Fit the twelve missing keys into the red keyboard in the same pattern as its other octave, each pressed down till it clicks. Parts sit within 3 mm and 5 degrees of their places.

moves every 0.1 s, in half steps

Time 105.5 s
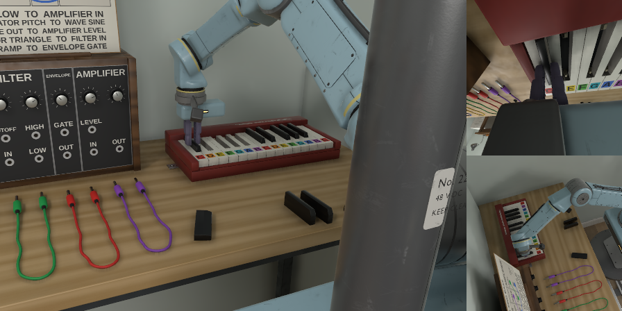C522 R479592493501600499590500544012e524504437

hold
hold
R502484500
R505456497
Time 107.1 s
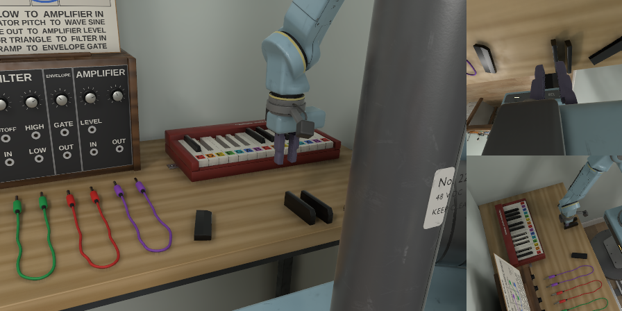C522 R525581443500600500589500546018e553464403

R554558444
R531564468
R511548487
R501522498
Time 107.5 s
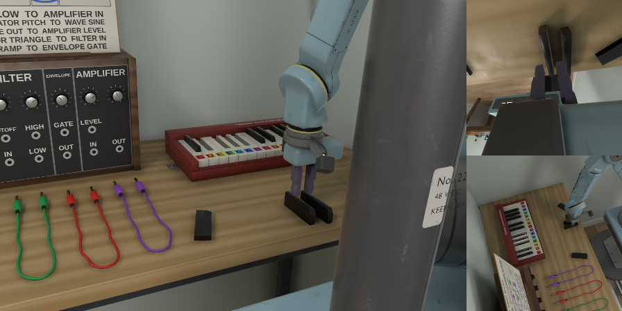C522 R533593435500600499588500547018e554467408

hold
hold
hold
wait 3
R500508500500498500500
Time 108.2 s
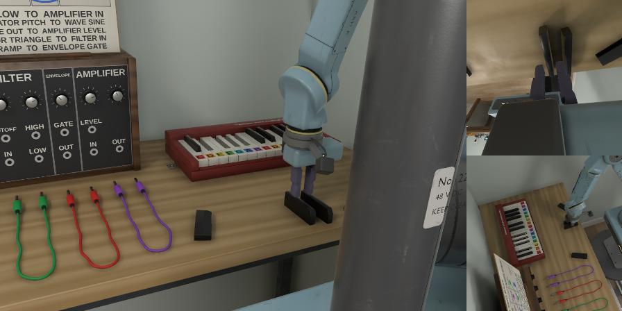C522 R533593435500600499588500547018e553467408

R500516500
R502522500
R502524500
R502516501
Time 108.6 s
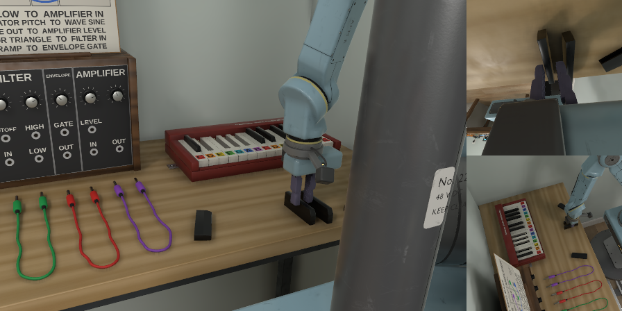C522 R533598435500600499588500547018e551470412

hold
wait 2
R500500500500500500482
hold
hold
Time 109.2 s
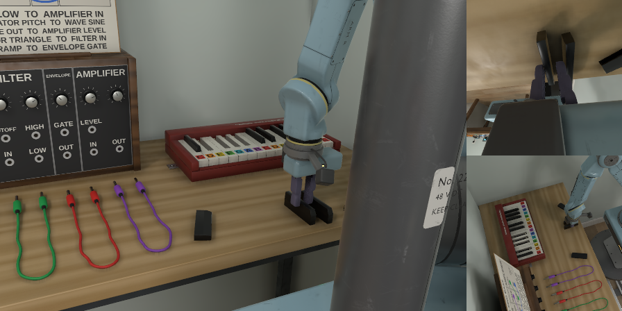C522 R534598435500600499588500547018e551470412

hold
hold
hold
hold
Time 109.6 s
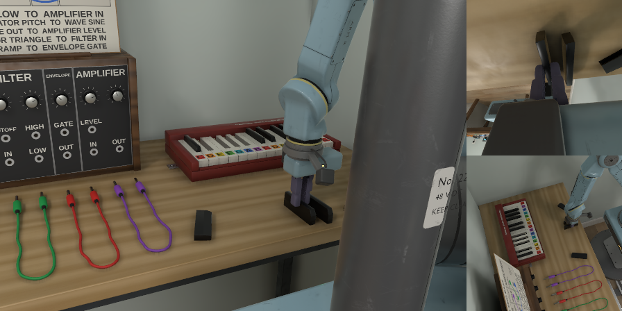C522 R534598435500600499588500547010e551470412

hold
R500496500
R497474503
R492452510
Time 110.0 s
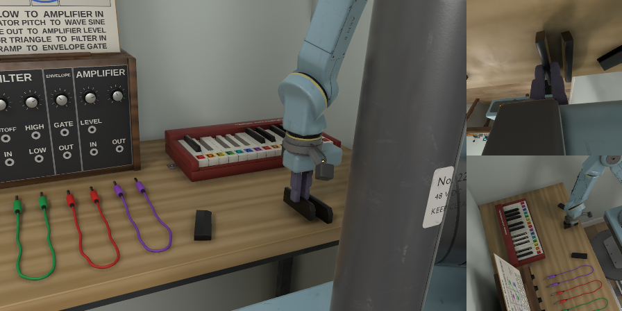C522 R533596436500600499588500547009e552469411

R475440533
R454440556
R438454575500502500500
R431472582
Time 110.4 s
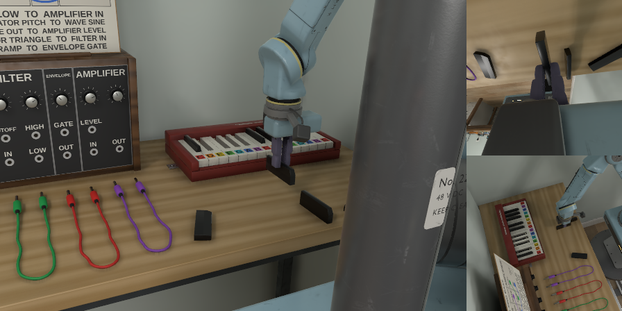C522 R523583449500600500588500547009e553467407

R429488589
R431496589500502500500e475544558
R429498589e471550558
R429500589500502502500
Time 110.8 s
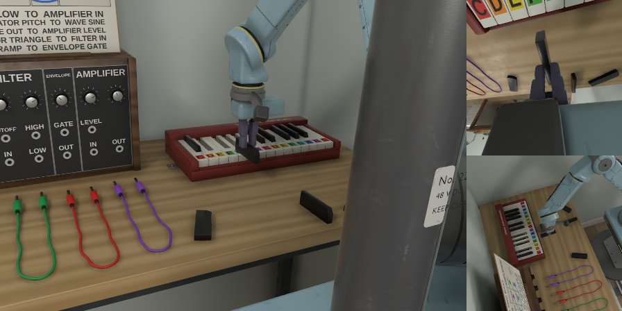C522 R507582468501600499589500546009e547476419

R428502587
R429502589
R430502587502502500500
R434504584
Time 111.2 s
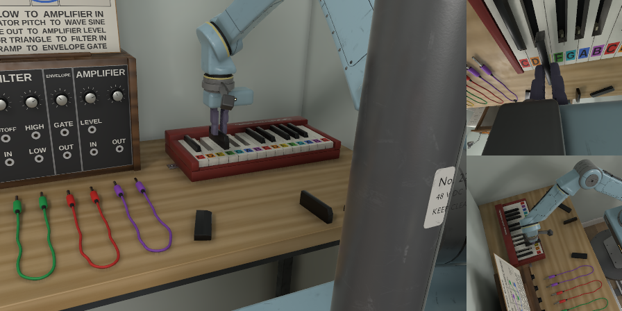C522 R492582487501600499590500545009e537489430

R446508566
R466510545
R483506523
hold
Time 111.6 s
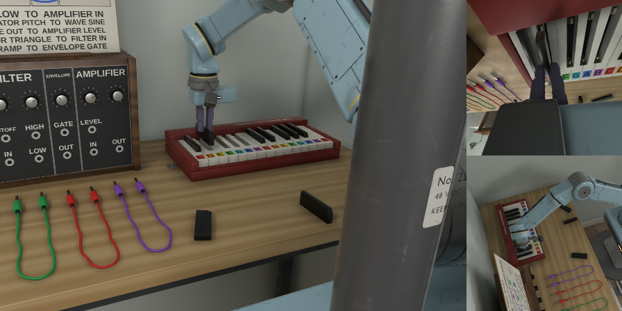C522 R485584496501600500590500544009e529499435

hold
hold
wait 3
R499506504
R498514509
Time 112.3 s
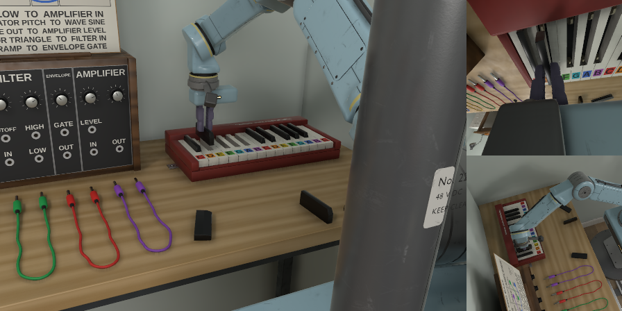C522 R485584496500600500590500545009e529500436

R498518509
R499516504
R500516500
R500516500
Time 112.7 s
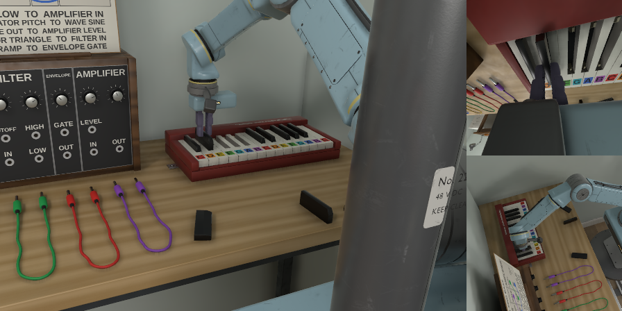C522 R485588497500600500590500545009e528502437

R500516500
R500518500
R500520502
R500520502
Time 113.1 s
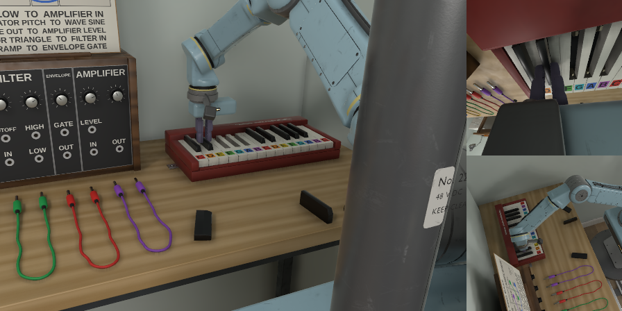C522 R485592497500600500590500544009e528504438

R500516502
R500518502
hold
R500520502
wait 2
R500510502
R500502502
